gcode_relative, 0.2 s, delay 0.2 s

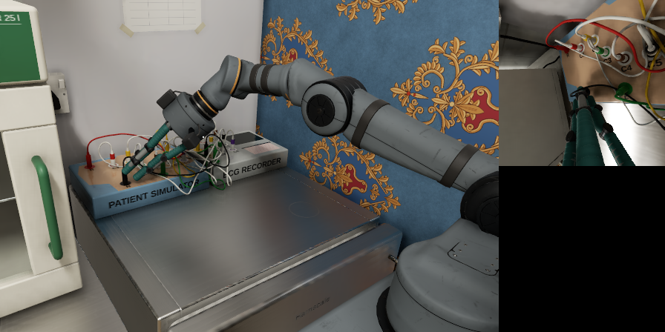R 691 125 89, 35 64 -69, 49 -75 -44, 20. Camera -55 392 451, 72 -56 -41, -60 -80 5

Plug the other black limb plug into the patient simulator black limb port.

G91 G1 X-19.0 Y-28.0 Z28.2 A-1.2 B0.9 C-2.7 S20.3
